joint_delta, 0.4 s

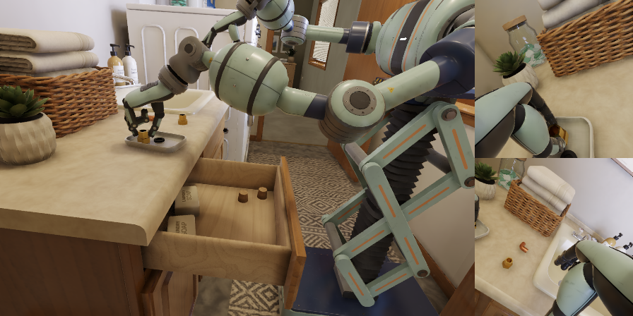R joints 91 16 -74 86 -125 92 -116, 633 -5 358, 0 0 -100, 100 0 0, 96, tips 15 -12 123, 21 106 124, 4 106 125, -13 107 122. L joints 59 23 -34 63 24 -69 41, 775 275 199, 15 -13 -98, -93 -35 -10, 10, tips 15 -30 124, 15 -64 125, 7 -45 63, -10 -43 55. Torso joints 399. Camera 511 805 403, 6 -90 -42, -99 -10 7

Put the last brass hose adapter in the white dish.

L500500500500500500500512t500509500i500493500m500500507r500502505
